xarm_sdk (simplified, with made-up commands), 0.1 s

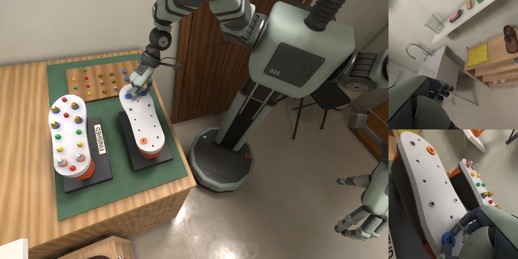R 343 -440 173, 0 0 -100, 94 -33 0, 9, tips 15 24 91, 15 53 92, 6 38 54, -8 35 49. L 546 136 379, 0 0 -100, -100 0 0, 81, tips 13 10 103, 18 -89 104, 3 -89 105, -11 -90 102. Base. Camera 750 -158 737, -53 -8 -84, -38 91 15
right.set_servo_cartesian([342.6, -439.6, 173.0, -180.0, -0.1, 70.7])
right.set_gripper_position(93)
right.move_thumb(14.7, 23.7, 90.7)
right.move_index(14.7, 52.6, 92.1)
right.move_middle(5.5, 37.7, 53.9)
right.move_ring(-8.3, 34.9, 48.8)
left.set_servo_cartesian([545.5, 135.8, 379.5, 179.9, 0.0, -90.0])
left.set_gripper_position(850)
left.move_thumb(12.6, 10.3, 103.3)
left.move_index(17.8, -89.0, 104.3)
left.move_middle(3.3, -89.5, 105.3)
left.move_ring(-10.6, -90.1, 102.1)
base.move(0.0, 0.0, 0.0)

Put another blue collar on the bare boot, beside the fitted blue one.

right.set_servo_cartesian([342.1, -439.3, 172.0, -179.9, -0.1, 70.6])
right.set_gripper_position(0)
right.move_thumb(15.1, 26.0, 89.0)
right.move_index(15.3, 47.5, 90.0)
right.move_middle(5.5, 37.8, 53.9)
left.set_servo_cartesian([545.6, 135.8, 379.4, 179.9, 0.0, -90.0])
